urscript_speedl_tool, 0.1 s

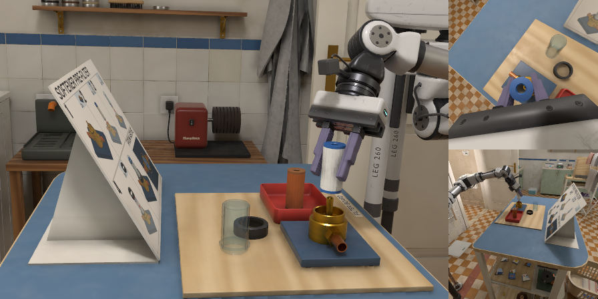R 169 230 809, -33 83 -45, -81 -1 59, 32. Base. Camera 371, 1 24 97, 100 -3 0

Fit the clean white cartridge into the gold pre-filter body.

speedl(in_tool([-0.011, -0.002, 0.017, 0.00, 0.00, 0.00]), a=5)
rq_move(194)
set_base([0.000, 0.000, 0.00])
